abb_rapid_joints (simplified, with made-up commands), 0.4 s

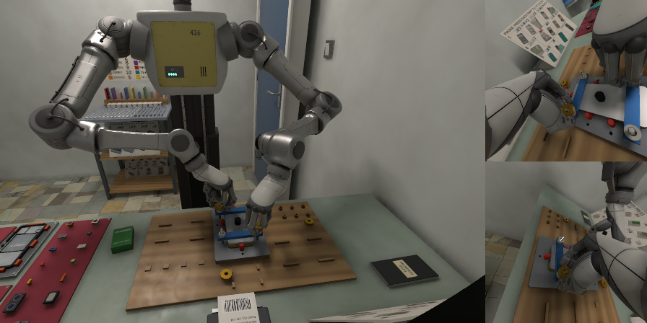R joints 49 28 -86 111 27 -51 36, 465 86 80, 1 -2 -100, 39 92 -1, 29, tips 15 27 135, 27 71 136, 7 73 135, -11 43 70. L joints 27 48 -51 110 43 -51 13, 575 189 81, -2 0 -100, -70 71 1, 26, tips 15 -29 134, 26 -71 135, 6 -72 135, -11 -43 69. Torso joints 840. Base. Camera 1088 64 544, -88 14 -45, 15 99 1
T_ROB_R: MoveAbsJ [48.5,28.1,-85.6,110.6,27.3,-51.5,35.8], v10, fine, tool0;
T_ROB_R: g_MoveTo 29.1;
T_ROB_R: Set_thumb [14.6,26.9,134.7];
T_ROB_R: Set_index [26.9,71.4,136.5];
T_ROB_R: Set_middle [6.8,73.0,135.4];
T_ROB_R: Set_ring [-10.6,43.5,69.5];
T_ROB_L: MoveAbsJ [26.7,48.4,-51.4,109.6,43.3,-50.5,13.0], v10, fine, tool0;
T_ROB_L: g_MoveTo 26.4;
T_ROB_L: Set_thumb [15.0,-29.1,134.1];
T_ROB_L: Set_index [25.6,-71.3,135.4];
T_ROB_L: Set_middle [6.5,-72.2,135.4];
T_ROB_L: Set_ring [-10.8,-43.3,69.2];
Set_torso [840.3];
Set_base [0.0,0.0,0.0];

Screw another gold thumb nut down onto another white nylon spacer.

T_ROB_R: MoveAbsJ [54.3,29.9,-89.0,109.5,38.7,-42.8,24.1], v60, fine, tool0;
T_ROB_R: g_MoveTo 7.7;
T_ROB_R: Set_thumb [15.3,33.2,134.4];
T_ROB_R: Set_index [25.6,63.6,135.2];
T_ROB_R: Set_middle [6.8,66.6,135.4];
T_ROB_R: Set_ring [-10.6,43.5,71.5];
T_ROB_L: MoveAbsJ [22.4,44.8,-48.5,111.1,30.3,-55.2,26.3], v50, fine, tool0;
T_ROB_L: g_MoveTo 8.0;
T_ROB_L: Set_thumb [15.0,-31.8,133.8];
T_ROB_L: Set_index [25.6,-65.6,135.5];
T_ROB_L: Set_middle [6.5,-67.2,135.4];
T_ROB_L: Set_ring [-10.8,-43.3,71.2];
